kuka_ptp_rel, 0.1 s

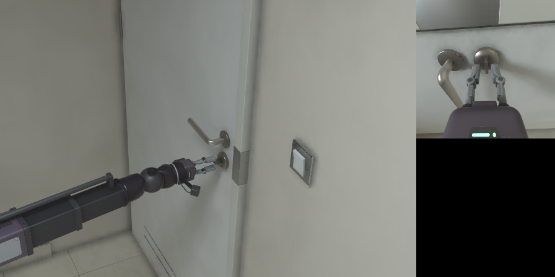R joints -53 123 117 -81 -8 -9, 619 715 1019, 70 71 -2, -2 -1 -100, 20. Torso joints 523. Camera 1056 -788 2200, -24 79 -57, 95 31 3

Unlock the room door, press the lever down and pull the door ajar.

PTP_REL {A1 0.05, A2 2.2, A3 2.2, A4 -0.21, A5 0.05, A6 0.20}
